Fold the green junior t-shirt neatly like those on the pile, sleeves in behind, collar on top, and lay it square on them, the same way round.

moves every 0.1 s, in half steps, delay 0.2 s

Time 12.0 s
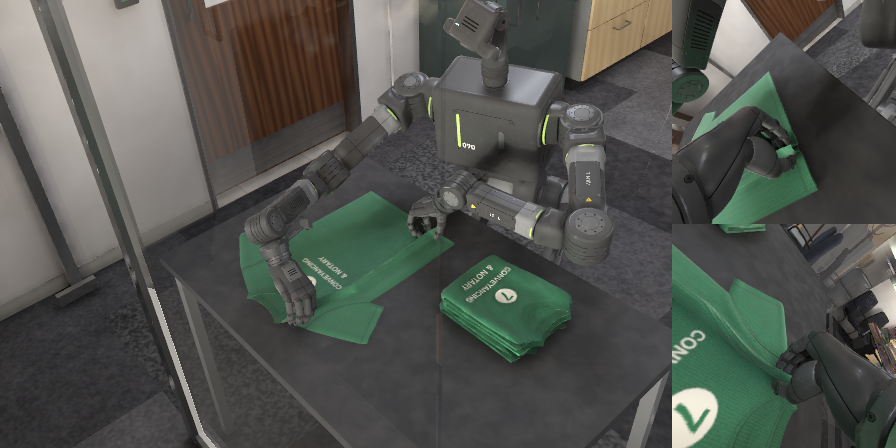C538 R454784532493599490563497423015t514527624i521558626m504556626r488557622l472559609e472748621 L536784598500600501563501422016t514471625i521442626m504439626r488443622l472439610e611739530

Rt501506500i500493499m500494500r500494500l500494500 Lt500494500i500508498m500506500r500506500l501506500
R502504502t500506500i500494498 Lt500493500m500506500r500505500l500506499
Rt501508499m500497499 Lt500498500m500506500
Rt501511497i499495498m500496498 Lt500498499m500506499
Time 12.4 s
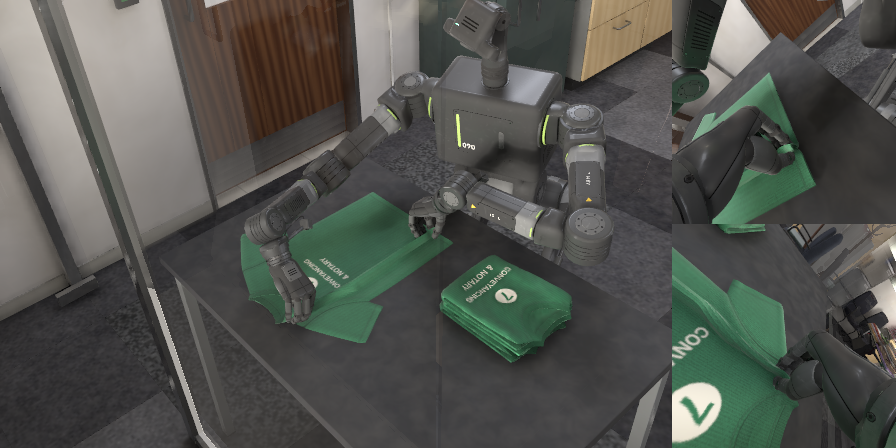C538 R454784532493599490563497423003t514532625i521551626m504549626r487549622l472550610e472748621 L536784598499600501563501422003t515466625i521449626m504447626r488451622l473448610e611739530

Rt503524492i498489496m501492496 L502506500502500500500t502482494i499509496m500505497
Rt505535485i498483492m501489494 L502506500t503470489i498515494m501506496
Rt505537483i498481491m501488493 Lt505461483i498519491m501508495
hold
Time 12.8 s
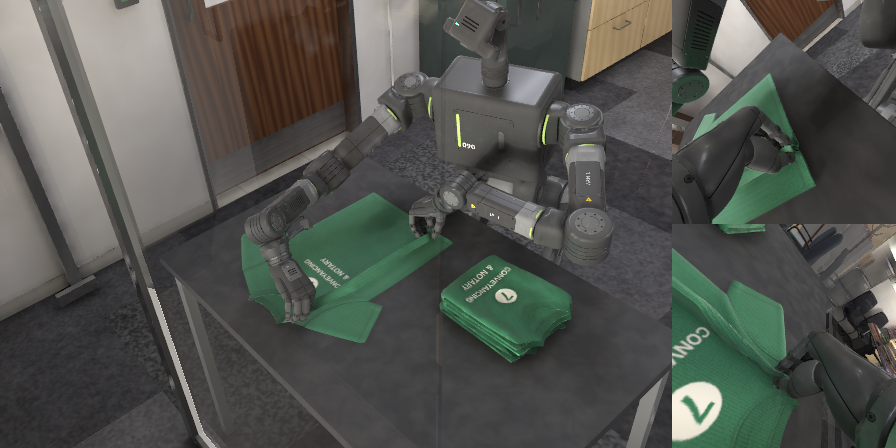C538 R454784532493599490563497423001t514533625i520549625m504549627r488547622l472549610e472748621 L536784598499600501563501422001t515466625i521450625m504450626r488453622l472451609e611739530

R502502502 L502504502500500500500m501510495
Lt505464482i497521490
Lt505463482
hold
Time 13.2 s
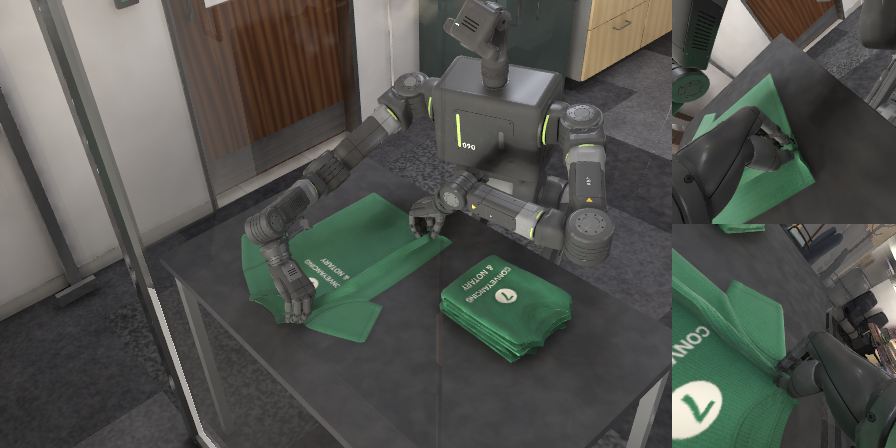C538 R454784532493599490563497423000t515534625i522549625m506550627r488547622l472549610e472748621 L536784598499600501563501422000t514464625i521449626m505449626r488453622l472451609e611739530

Lm500511494
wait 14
R500494504 L500496502
R500486504 L500486504
R499476506 L499478506
R499472506 L499472508
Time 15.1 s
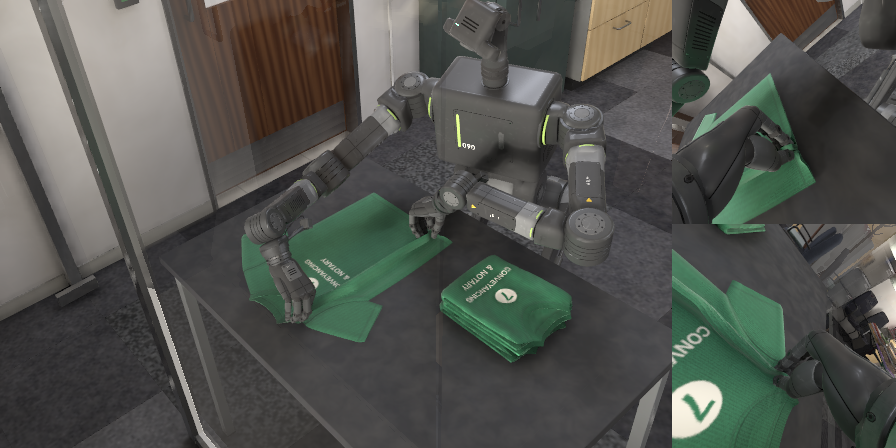C538 R454783532493599491563497423000t515534625i522549625m506550627r488547622l472549610e471748622 L536783598500600501563501422000t515464625i522449626m506449626r488453622l472451609e611739530

R497468508 L497470510
R497468510500500502500 L497470510
R495468513500500504500 L495468511
R493468513498500504500 L493468513
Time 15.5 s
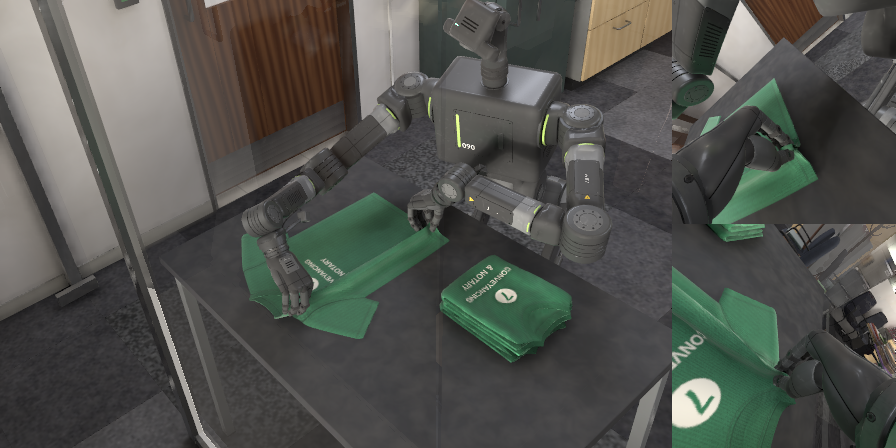C538 R453778533493599490563497423000t515534625i522549625m506550627r488547622l472549610e470746622 L535778600499600501563501422000t515464625i522449626m506449626r488453622l472451609e609736530

R492468515498500504500 L492468515
R490468517500500504500 L490470517
R490470517500500504500 L490470517
R490472517498500504500 L490472517
